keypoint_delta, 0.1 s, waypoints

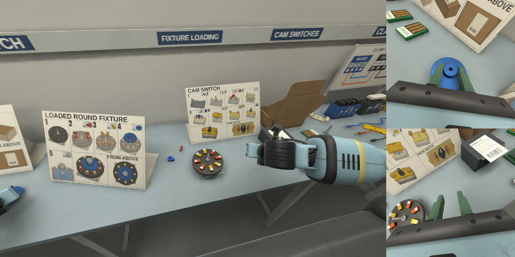R 256 443 388, 14 72 68, 98 -1 -19, 32. L -721 545 252, -64 55 54, 65 0 76, 33. Base. Head -12 40. Camera 574, 0 64 77, 100 0 0

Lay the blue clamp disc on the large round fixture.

R500499500501502500500501499 L535452496503493498541493554 B500500500 E504501
